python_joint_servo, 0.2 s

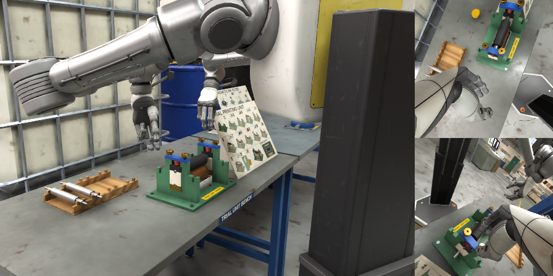R joints 76 25 -74 60 121 -82 -93, 654 -30 232, -1 0 -100, -73 69 1, 34, tips 14 26 134, 26 75 136, 7 76 136, -11 43 72. L joints 33 62 -41 132 77 -99 65, 421 265 257, -69 -2 -73, -73 5 68, 34, tips 15 -26 134, 26 -76 136, 7 -76 135, -11 -43 71. Torso joints 875. Base. Camera -534 568 539, 87 -43 -26, -44 -90 2
right.servo_j([1.335, 0.440, -1.294, 1.039, 2.106, -1.440, -1.630])
right.gripper.move(0.034)
right.move_thumb(0.014, 0.026, 0.134)
right.move_index(0.026, 0.075, 0.136)
right.move_middle(0.007, 0.076, 0.136)
right.move_ring(-0.011, 0.043, 0.072)
left.servo_j([0.576, 1.090, -0.707, 2.306, 1.340, -1.731, 1.139])
left.gripper.move(0.034)
left.move_thumb(0.015, -0.026, 0.134)
left.move_index(0.026, -0.076, 0.136)
left.move_middle(0.007, -0.076, 0.135)
left.move_ring(-0.011, -0.043, 0.071)
torso.move(0.875)
base.move(0.000, 0.000, 0.000)

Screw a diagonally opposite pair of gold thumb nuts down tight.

right.servo_j([1.333, 0.302, -1.290, 0.820, 2.070, -1.462, -1.718])
right.move_thumb(0.015, 0.025, 0.134)
right.move_index(0.025, 0.076, 0.135)
right.move_middle(0.007, 0.075, 0.136)
right.move_ring(-0.011, 0.043, 0.071)
left.servo_j([0.785, 0.996, -0.940, 2.326, 1.180, -1.777, 1.470])
left.move_ring(-0.011, -0.044, 0.071)
